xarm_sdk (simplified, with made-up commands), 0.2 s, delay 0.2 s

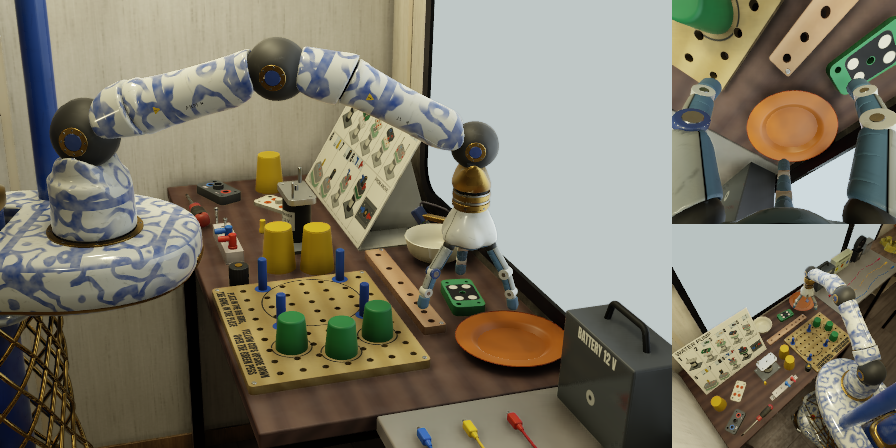R 682 -46 93, 0 1 -100, 86 51 1, 142, tips 0 -82 146, 71 41 146, -71 41 146. Base. Camera 520 -1471 799, -3 92 -38, 100 4 0
arm.set_servo_cartesian([682.0, -45.8, 92.8, 179.6, -0.6, 121.0])
arm.set_gripper_position(850)
arm.move_thumb(0.0, -82.0, 146.5)
arm.move_index(70.9, 41.3, 146.1)
arm.move_middle(-71.3, 41.0, 146.2)
base.move(0.0, 0.0, 0.0)

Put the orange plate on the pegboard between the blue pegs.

arm.set_servo_cartesian([704.9, -52.5, 67.8, 179.8, -0.2, 120.5])
arm.set_gripper_position(849)
arm.move_thumb(0.0, -82.4, 146.6)
arm.move_index(70.8, 41.3, 146.2)
arm.move_middle(-71.2, 41.0, 146.3)
base.move(0.1, -0.1, 0.0)
